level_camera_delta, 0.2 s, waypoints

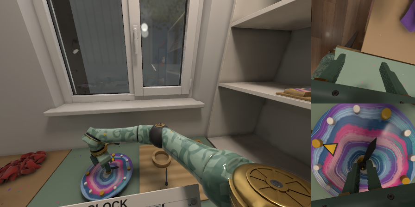R -250 501 390, 8 99 8, 70 0 -71, 15. L -566 393 -1, 0 100 -1, -17 1 99, 70. Base. Camera 574, 0 35 94, 100 0 0

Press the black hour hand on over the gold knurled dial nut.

R501502501495500505493 L501499500 B500500500
